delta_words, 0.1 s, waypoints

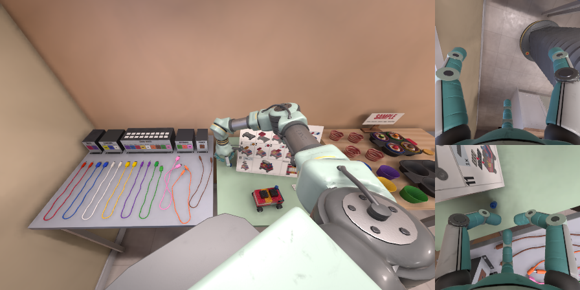R 55 649 509, 18 98 -6, -75 9 -65, 25, tips 0 -20 132, 18 10 133, -18 10 133. L -475 297 -82, 0 100 0, 70 0 72, 142, tips 0 82 147, 71 -41 147, -71 -41 147. Base. Head -31 45. Camera 725, 0 71 70, 100 0 0

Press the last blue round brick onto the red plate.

R right 28 down 43 away 25 cw 2 tipright 2 close 1t500500501i500500500m500500500 L right 0 tipaway 0 B500500500 E496500
